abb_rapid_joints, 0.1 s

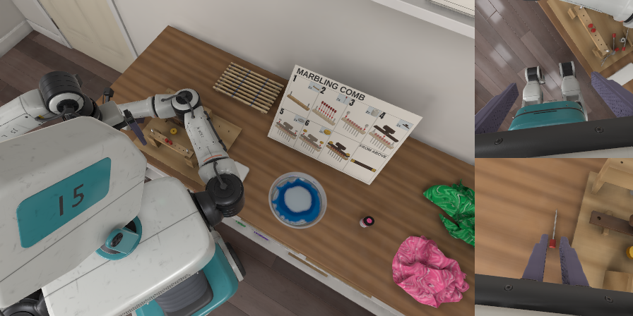R joints 83 11 -93 78 -124 101 118, 573 -125 31, 32 -42 -85, -79 -61 1, 21. L joints 130 4 -84 89 -50 98 -89, 301 -53 313, 0 0 -100, 0 -100 0, 128. Torso joints 295. Base. Camera -125 -171 993, 34 -20 -92, -51 -86 0
T_ROB_R: MoveAbsJ [83.0,11.4,-92.7,77.8,-123.6,100.6,117.8], vmax, fine, tool0;
T_ROB_R: g_MoveTo 20.8;
T_ROB_L: MoveAbsJ [129.6,3.9,-83.7,89.4,-50.2,97.7,-89.4], vmax, fine, tool0;
T_ROB_L: g_MoveTo 128.0;
Set_torso [295.0];
Set_base [0.0,0.0,0.0];

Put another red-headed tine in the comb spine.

T_ROB_R: MoveAbsJ [82.1,11.5,-93.3,77.2,-124.5,99.3,117.8], vmax, fine, tool0;
